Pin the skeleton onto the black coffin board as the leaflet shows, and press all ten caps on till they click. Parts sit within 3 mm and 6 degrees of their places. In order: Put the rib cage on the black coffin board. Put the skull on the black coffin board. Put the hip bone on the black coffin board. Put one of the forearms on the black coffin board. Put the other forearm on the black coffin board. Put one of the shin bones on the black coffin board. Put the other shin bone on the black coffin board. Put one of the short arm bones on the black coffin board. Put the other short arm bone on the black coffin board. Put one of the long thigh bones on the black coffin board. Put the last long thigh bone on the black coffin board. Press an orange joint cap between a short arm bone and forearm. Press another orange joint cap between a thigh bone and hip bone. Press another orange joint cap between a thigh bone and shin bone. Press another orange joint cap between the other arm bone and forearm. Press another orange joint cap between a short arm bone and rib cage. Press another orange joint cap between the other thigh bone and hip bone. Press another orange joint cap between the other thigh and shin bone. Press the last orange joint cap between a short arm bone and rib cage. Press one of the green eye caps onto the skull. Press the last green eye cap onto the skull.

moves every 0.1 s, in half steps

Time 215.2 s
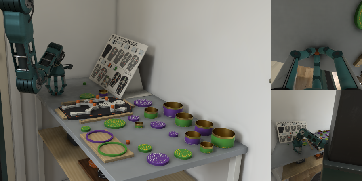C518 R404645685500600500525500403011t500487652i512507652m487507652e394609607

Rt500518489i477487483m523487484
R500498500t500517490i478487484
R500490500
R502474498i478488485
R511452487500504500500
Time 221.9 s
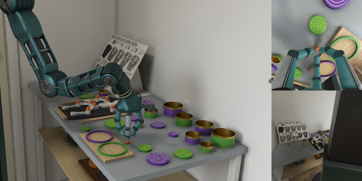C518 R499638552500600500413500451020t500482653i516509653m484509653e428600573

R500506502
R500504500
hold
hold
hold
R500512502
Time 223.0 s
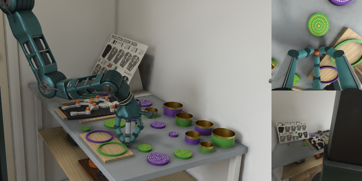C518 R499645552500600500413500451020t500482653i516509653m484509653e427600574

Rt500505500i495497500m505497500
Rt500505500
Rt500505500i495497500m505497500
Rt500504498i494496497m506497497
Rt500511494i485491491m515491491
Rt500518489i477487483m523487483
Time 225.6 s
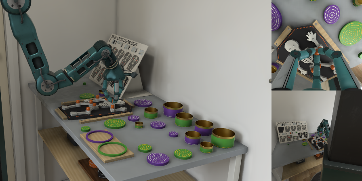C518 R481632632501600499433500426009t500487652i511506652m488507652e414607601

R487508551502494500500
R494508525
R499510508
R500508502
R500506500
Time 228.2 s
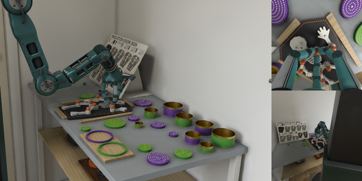C518 R479638639500600500435500424012t500485652i512507652m487507652e412607602

R496472504500498500500t500498500i501501500m499501500
R491474515500496500500t500497500i502501500m498501500
R483486538500492500500i503502500
R473496561500488500500t500498500
R461500584500482500500i502501500m499501500
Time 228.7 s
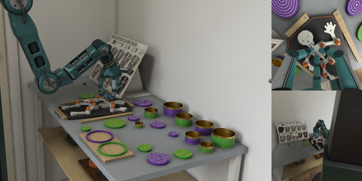C518 R475633646501600500439500421017t500482652i514508652m485509652e413607605

R453500597500480500500
R449500605500478500500
R449500607500478500500
R450500609502478502500
R449500607502478502500
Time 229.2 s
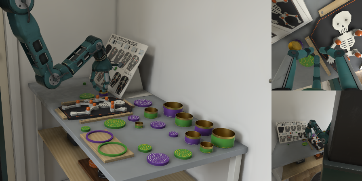C518 R462633673501600499456500410019t500482652i515509652m484509652e413604615

R449500607502478500500
R447498607502478500500
R447500607500476500500
R449500607500476500500
R451500607502478500500
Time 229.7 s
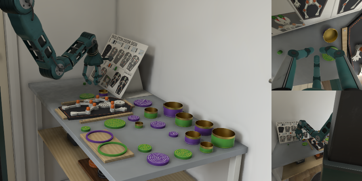C518 R449633701501600499475499403019t500482652i515509652m484509652e413598631

R449498607502478502500
R449498605502478502500
R451500603502478500500
R458512590502482500500
R466522573502486500500
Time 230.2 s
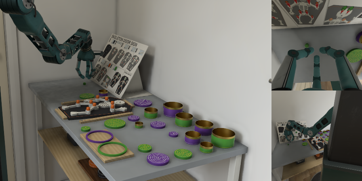C518 R437633726500600499493499400019t500482652i515509652m484509652e412585650

R480524546504490500500
R490520523504494500500
R499516506
R500510502
R502506500
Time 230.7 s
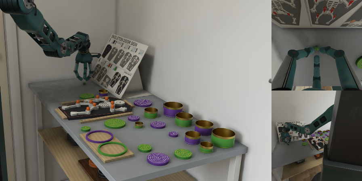C518 R432638735500600500499500400019t500482652i515509652m484509652e411581654

hold
hold
hold
R500512500
R500524500
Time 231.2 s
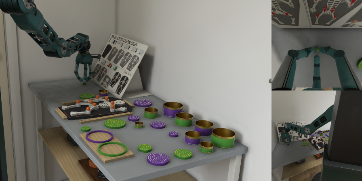C518 R433641735500600500499500400019t500482652i515509652m484509652e411581654

R500526500
R502520500
R502514500
R500510500t500502500i498499500m502499500
Rt500505500i496498500m503498500
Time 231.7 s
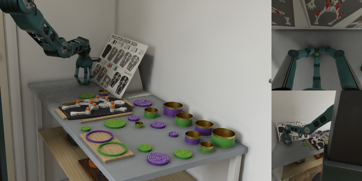C518 R433645735501600500499500400017t500483652i515509652m485509652e412580655

hold
Rt500505500i496498500m504498500
Rt500503498i497498498m503498498
Rt500509495i488493493m512493493
Rt500516491i479488486m521488486
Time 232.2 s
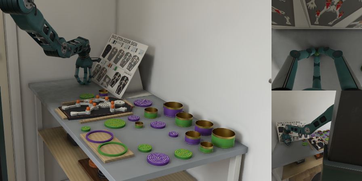C518 R433645735500600500499500400011t500487652i512507652m488507652e411580655

Rt500518490i477487484m523487485
R500498500
R500490500i479488485
R502474496
R511452485500498500500
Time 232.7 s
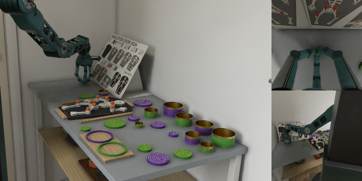C518 R433643734500600500499500400010t500487652i511506651m488507651e411581654

R521436470
R535446447498496500500
R545468426498492500500
R556488411498490500500
R562498404500492500500
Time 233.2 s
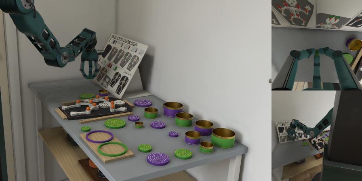C518 R444632717501600500505500400009t500487652i511506651m488507651e415589644

R562502404500492502500
R562502404498490502500
R562500404498490500500
R562502404498492500500
R560502404498492500500
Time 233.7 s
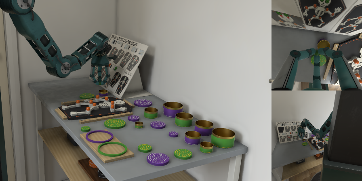C518 R460632692501600501513501401009t500487652i511506651m488507651e421596629

R562500404498490500500
R562500404498490500500
R562500404498492500500
R560500404498492500500
R558502408498492500500
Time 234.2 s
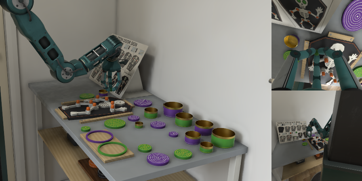C518 R476632667501600500521500402009t500487652i511506651m488507651e427598617

R551508421500492500500
R540514436500494500500
R526518457498496500500
R514516479
R505514493
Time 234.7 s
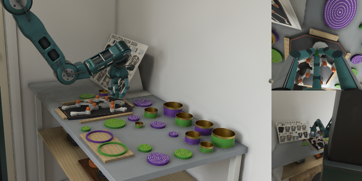C518 R484636655500600500525500403009t500487652i511506651m488507651e431598611

R502510498
R500506500
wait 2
R500500500
R500502500
R500506500
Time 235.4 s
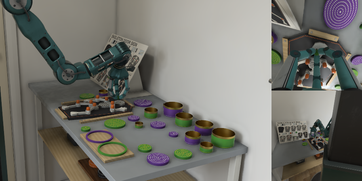C518 R484637655501600500525500403009t500487652i511506651m488507651e431598611

R500510500
R500510500
R500510500
R500512500
R500512500
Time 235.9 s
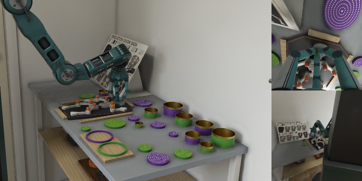C518 R484640655500600500525500403009t500487652i511506651m488507651e431598611

R500512500i480488487m521487485
R500514500
R500518500
R500522500
R500526498
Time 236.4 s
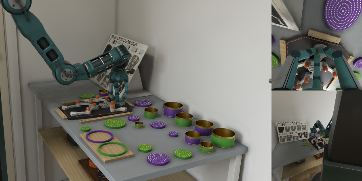C518 R484640655501600501525500403009t500488651i511506651m488507651e430598611

R500528498i479488485
hold
hold
R500512498t500510495i487492492m514492492
R500498498t500502499i498499499m503498499
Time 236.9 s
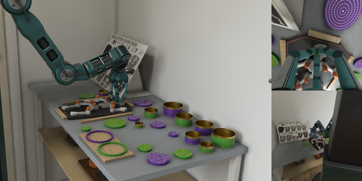C518 R484640655501600501525500403010t500487651i511507651m488507651e430598611

R502486500t500499500i501500500m499500500
R504476498500502500500t500499500i501501500m499501500
R519464492500510500500
R537462485500520500500t500498500i502501500
R568474474500536500500t500497501i502501501m499501501
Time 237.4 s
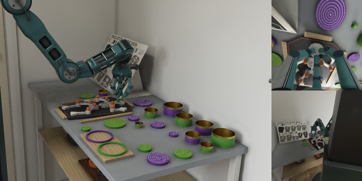C518 R490633653500600500515500401013t500485651i513508651m486508651e434597611

R593492465500548500500t500497501i503501501
R611500458500558500500t500497501m498501501
R614502456500560498500
R603510461500554498500
R581522469500544498500
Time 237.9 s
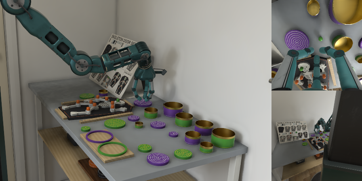C518 R517634643499600500467500406019t500482652i515509652m485509652e447587609

R552526479500530498500
R527522490500516498500
R510516497
R504510500
R500506500
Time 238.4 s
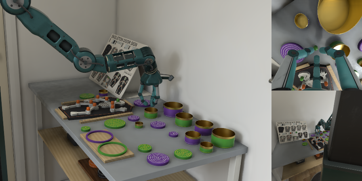C518 R522639641500600500457500410019t500482652i515509652m485509652e451584608

hold
hold
hold
R500512504
R501524508
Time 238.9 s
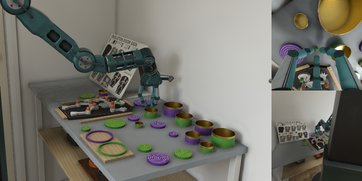C518 R522641641500600500457500410019t500482652i515509652m485509652e451584608

R501526506
R500522502
R500516500
R500510500t500502500i498499500m502499500
Rt500505500i497498500m504498500
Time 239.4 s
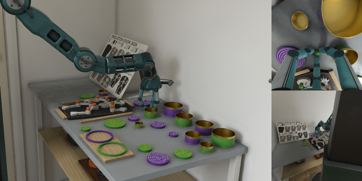C518 R522645642500600500457500410017t500483652i515508652m485509652e451583609

hold
Rt500505500i496498500m504498500
Rt500503498i496498498m504498498
Rt500510495i487493493m513493493
Rt500516491i479488486m521488486
